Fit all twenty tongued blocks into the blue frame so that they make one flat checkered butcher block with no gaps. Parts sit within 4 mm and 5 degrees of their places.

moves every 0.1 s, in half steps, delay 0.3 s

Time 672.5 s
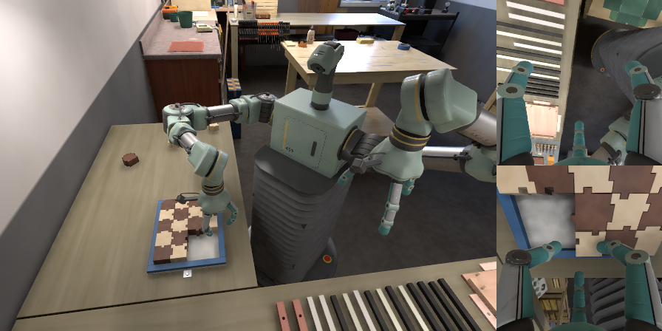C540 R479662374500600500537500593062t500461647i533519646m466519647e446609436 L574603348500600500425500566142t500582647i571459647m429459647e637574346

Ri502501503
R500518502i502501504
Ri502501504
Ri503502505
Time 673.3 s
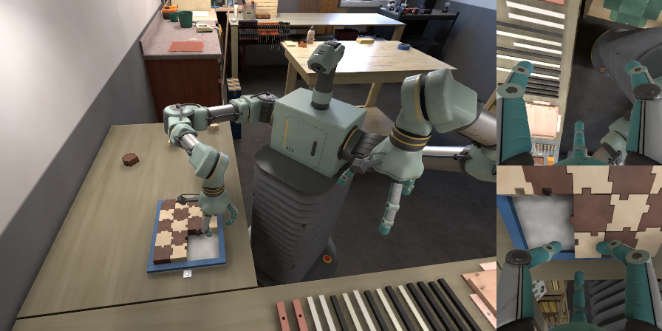C540 R479663374498600501537500593061t500461647i533519645m466519647e446609435 L574603348500600500425500566142t500582647i571459647m429459647e637574346

R480462527i504502502
R463464548i499500499
R443476576i498499497
R421486601
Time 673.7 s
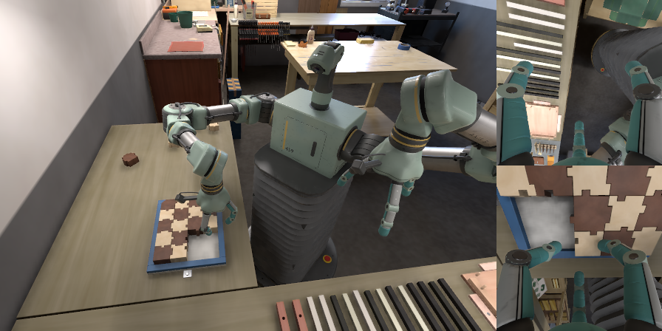C540 R478661375499600501537500593064t500461647i536521649m466519647e446608436 L574604347500600500425500566142t500582647i571459647m429459647e637574346

R410494622500498500500
R405498636
R412498644502496500500
R418498651
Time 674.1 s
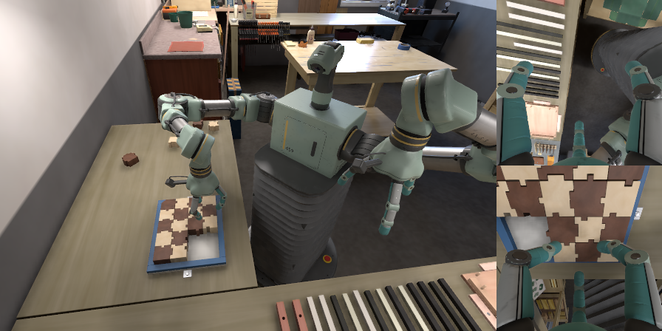C540 R468657387500600500537501593062t500461647i534520647m466519647e440605448 L574603348500600500425500566142t500582647i571459647m429459647e637574346

R427498653
R435498658500498500500
R445498661
R453498663500498500500
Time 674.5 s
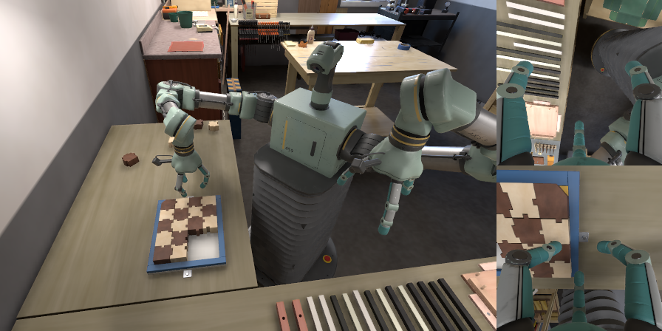C540 R454657408500600500536500593062t500461647i534520646m466519647e432605475 L574603348500600500425500566142t500582647i571459647m429459647e637574346

R465498666502498500500
R477498667
R488498670502498500500
R499498668
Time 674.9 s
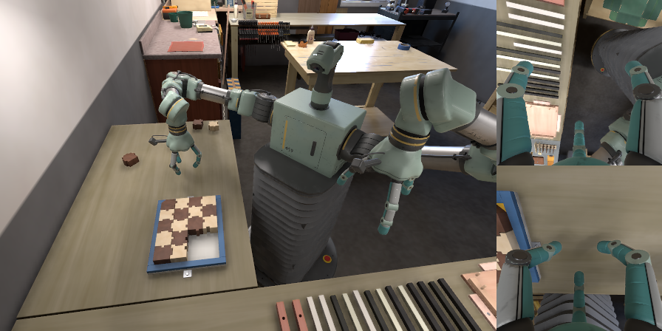C540 R443657439500600499535501594062t500461647i534520646m466519647e432608505 L574603348500600500425500566142t500582647i571459647m429459647e637574346

R511498669502498500500
R521498668502498500500
R531498666
R539498663500498500500e626546621
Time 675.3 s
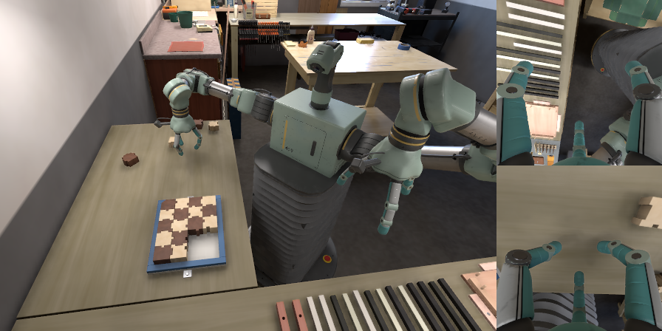C540 R441657468500600499534501594062t500461647i534520646m466519647e442615533 L574603348500600500425500566142t500582647i571459647m429459647e637574346

R549498662e652514623
R557496662502498500500e678474618
R562498655504498500500e688458601
R564502643e685466579
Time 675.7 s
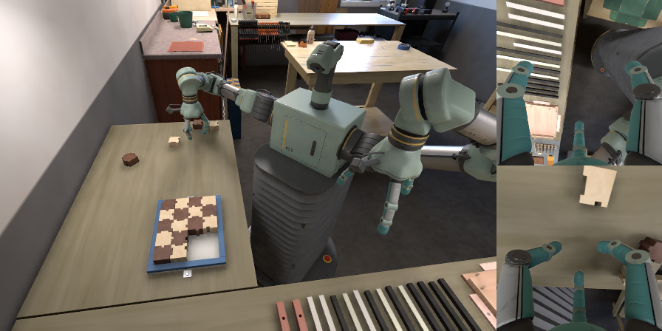C540 R445657496500600498532501595062t500461647i534520646m466519647e460627555 L574603348500600500425500566142t500582647i571459647m429459647e637574346

R558512616502498500500
R546520585
R528522554
R514518529
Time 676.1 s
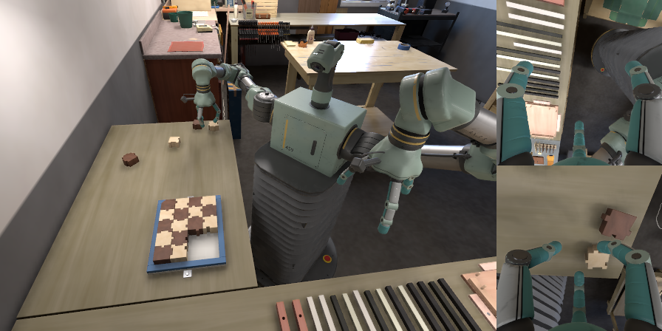C540 R456658522500600500531500595062t500461647i534520646m466519647e491623574 L574603348500600500425500566142t500582647i571459647m429459647e637574346

R505512512
hold
hold
hold
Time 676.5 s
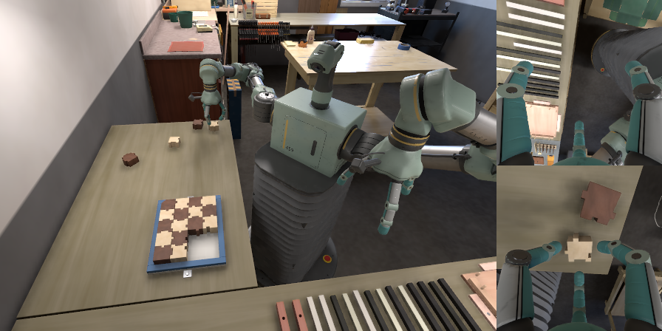C540 R460661531500600500531500595062t500461647i534520646m466519647e508623578 L574603348500600500425500566142t500582647i571459647m429459647e637574346

hold
hold
R504498500
R504498498
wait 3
R502502500
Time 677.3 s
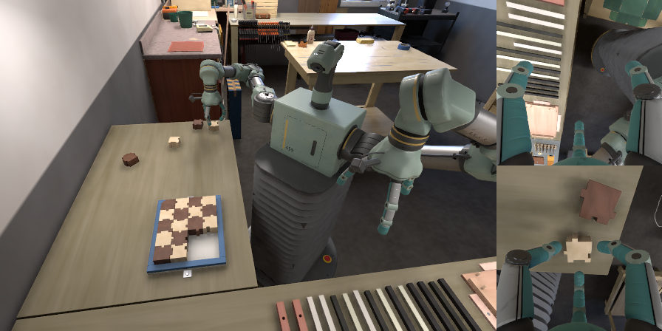C540 R460662531500600500531500595062t500461647i534520646m466519647e509623578 L574603348500600500425500566142t500582647i571459647m429459647e637574346

R500508500
R500520500
R500528500
R502526502
R502520502e500520498
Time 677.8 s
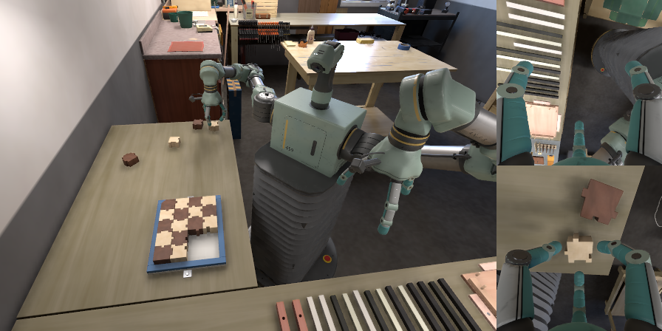C540 R461663531500600500531500595062t500461647i534520646m466519647e508624578 L574603348500600500425500566142t500582647i571459647m429459647e637574346

Re502514500
hold
hold
R502498500t500504500i497498500m504498500
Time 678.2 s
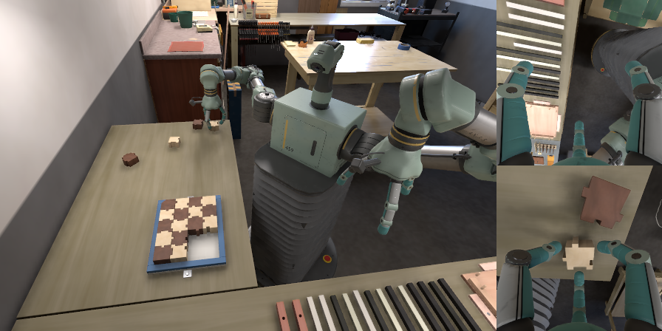C540 R460667531500600500531500595062t500461647i534520646m466519647e509626578 L574603348500600500425500566142t500582647i571459647m429459647e637574346

Rt500512500i490494500m510494500
Rt500512500i490494500m510494500
Rt500512500i490494500m510494500
Rt500498499i501500499m511494500
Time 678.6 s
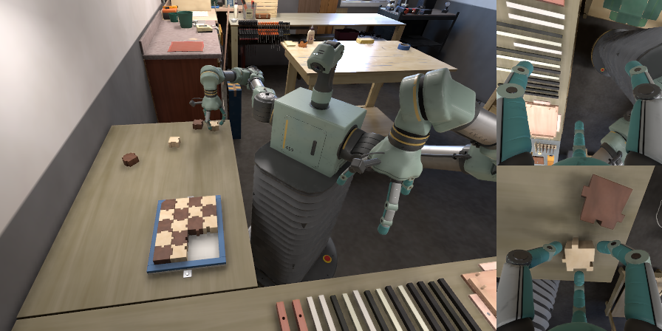C540 R460668531500600500531500595058t500463647i533519647m468518647e509627578 L574603348500600500425500566142t500582647i571459647m429459647e637574346

Rt500504498i496496498m503499499
Rt500509497i490492496m507496496
Rt500515495i483490494m509495494
Rt500515495i482489493m511493494
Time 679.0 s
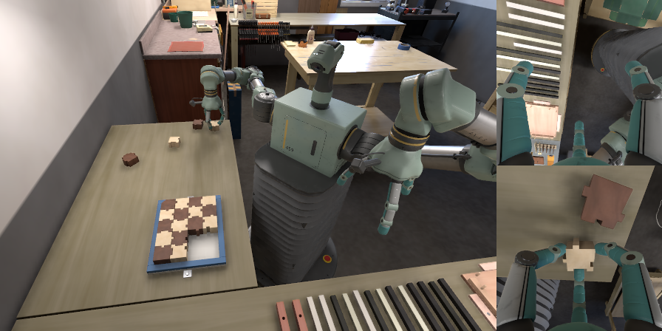C540 R460668531500600500531500595046t500468647i530518647m477513648e509627578 L574603348500600500425500566142t500582647i571459647m429459647e637574346

hold
Rt500513496i484487494
Ri485487494
hold
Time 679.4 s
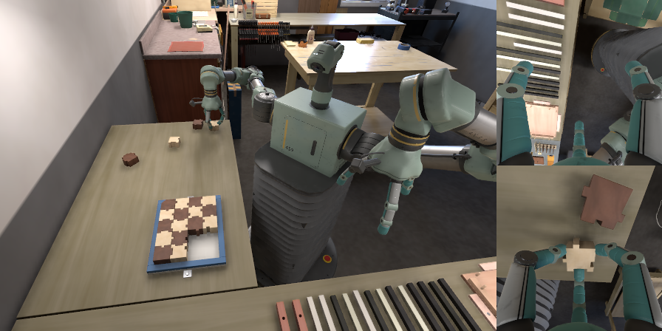C540 R460668531500600500531500595043t500471646i528519647m478513646e509627578 L574603348500600500425500566142t500582647i571459647m429459647e637574346

hold
R502494500
R502486500
R502470500
R500454498i486486494m511495496
R495440488500502500500
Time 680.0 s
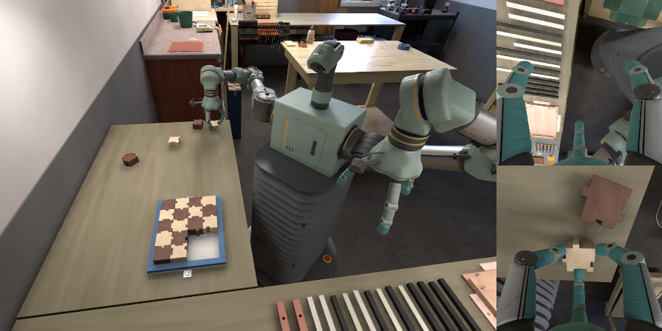C540 R460668531500600500531500595043t500470647i528518647m478512646e509627578 L574603348500600500425500566142t500582647i571459647m429459647e637574346

R486436469
R470448438e403480479
R456464409e366492463
R444480380e334504443
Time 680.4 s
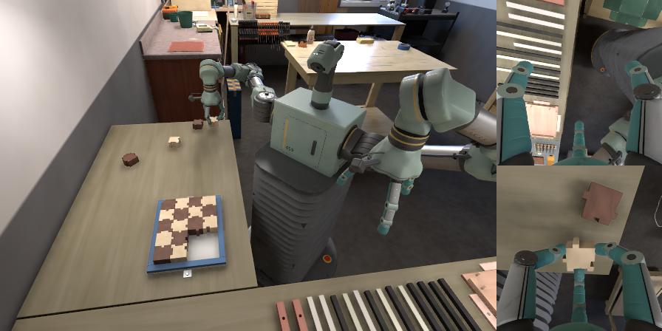C540 R460660530500600500531500595043t500470647i528518647m478513646e507623578 L574603348500600500425500566142t500582647i571459647m429459647e637574346

R439490360500500502500e321502420
R442496348e320502400
R449498342500502502500
R455496339
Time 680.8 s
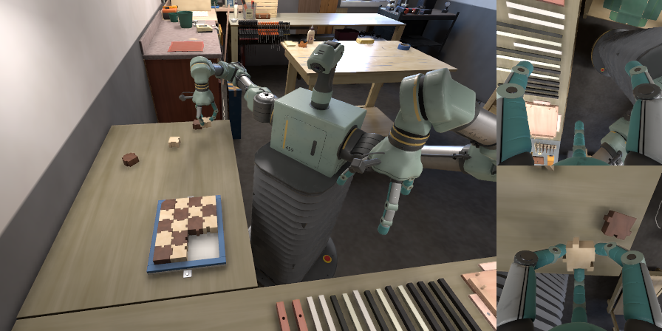C540 R452654514500600500532500595043t500470647i529518647m478513646e488620572 L574603348500600500425500566142t500582647i571459647m429459647e637574346

R463496337
R469496334
R477496332
R485496333m509494496
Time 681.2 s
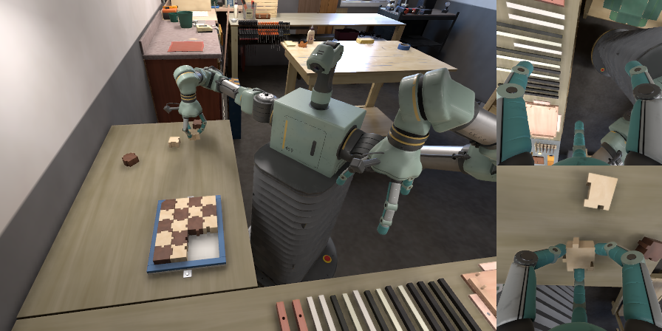C540 R443654487500600501532500595043t500470647i529518647m479513646e458620554 L573603348500600500425500566142t500582647i571459647m429459647e637574346

R493498331500502502500
R503498332
R509498332
R517496333498500502500
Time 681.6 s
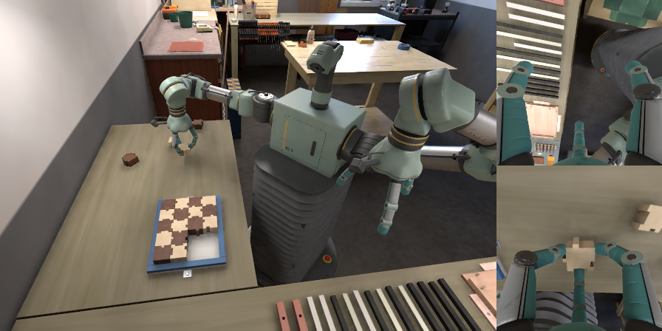C540 R438654458500600501533499595043t500470647i529517647m478513646e439619527 L574603348500600500425500566142t500582647i571459647m429459647e637574346

R525496333
R535496336498500502500
R541496336e513480339
R549498339498502502500m508495497e527474337
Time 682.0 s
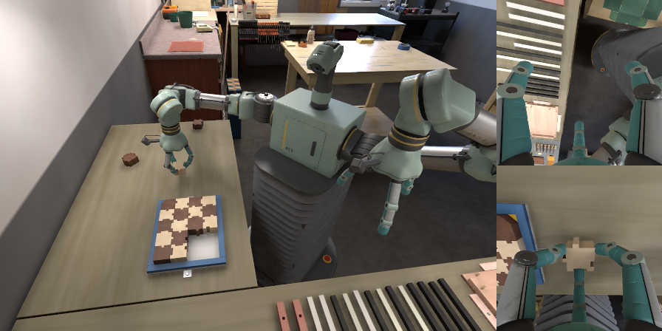C540 R439654433499600501533499594043t500470647i528517647m478512646e430618498 L574603348500600500425500566142t500582647i571459647m429459647e637574346

R555496341e539478342
R563498346e551486343
R566496350498500502500e563490346
R567500362e568498360
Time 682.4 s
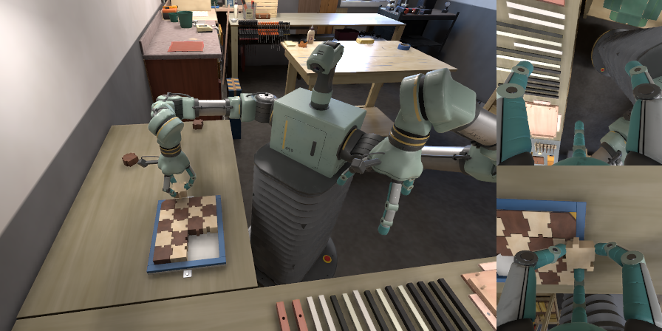C540 R445654404499600501534500594043t500470647i528517647m478512646e431615469 L574603348500600500425500566142t500582647i571459647m429459647e637574346

R562504378
R550512409498502502500
R536516438
R518514469
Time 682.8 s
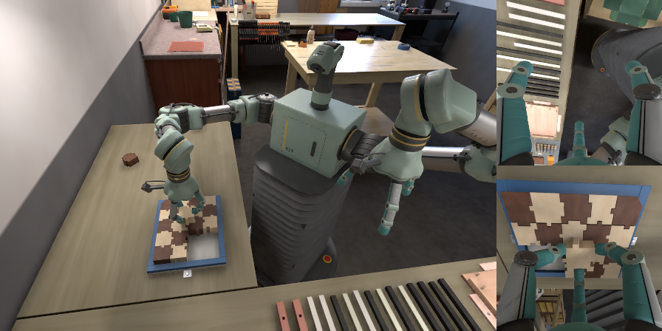C540 R458654375498600501534500594043t500470647i528518647m478513646e441612444 L574603348500600500425500566142t500582647i571459647m429459647e637574346

R507510488
hold
hold
hold
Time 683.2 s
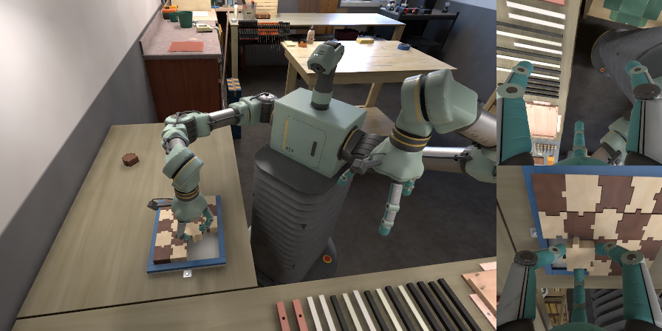C540 R464657364497600501535500594043t500470647i528518647m478513646e449614431 L574603348500600500425500566142t500582647i571459647m429459647e637574346

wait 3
R500496506
Rt501514495i486486493m507495497
hold
hold
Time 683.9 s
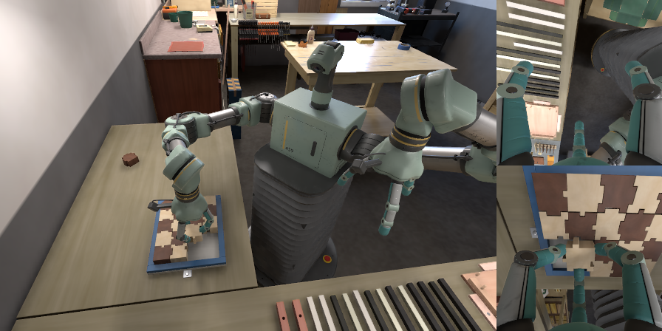C540 R464658364497600500535501594043t500470647i528518647m478513646e449614431 L574603348500600500425500566142t500582647i571459647m429459647e637574346

R500498504
R500500504498504500500
hold
R502502504
R502500504
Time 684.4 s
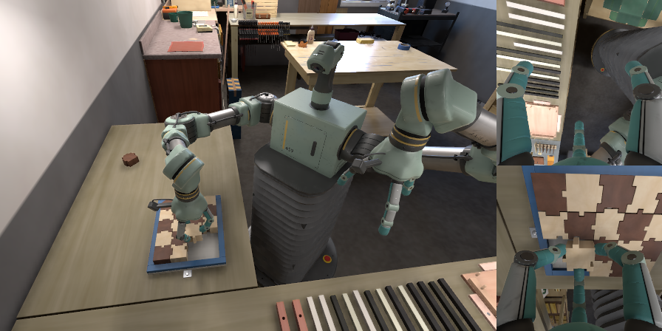C540 R464658364497600500535501594043t500470647i528517646m478512646e449614431 L574603348500600500425500566142t500582647i571459647m429459647e637574346

hold
hold
hold
R500500504
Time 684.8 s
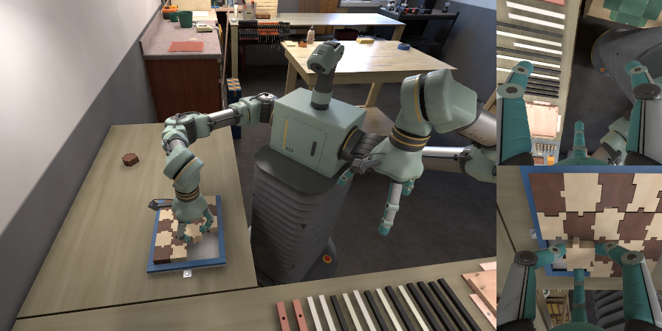C540 R464658364497600500537501593043t500470647i528517646m478512646e448615431 L574603348500600500425500566142t500582647i571459647m429459647e637574346

R500502504t501514495i486485494
R500504504
R500504502
R500506502
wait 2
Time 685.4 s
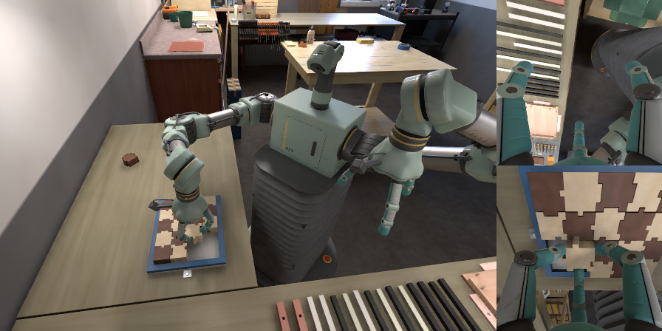C540 R464659364497600499537501593043t500470647i529517646m478512646e448615432 L574603348500600500425500566142t500582647i571459647m429459647e637574346

hold
R500504504
R500508504t501514495m506496498
R500516504
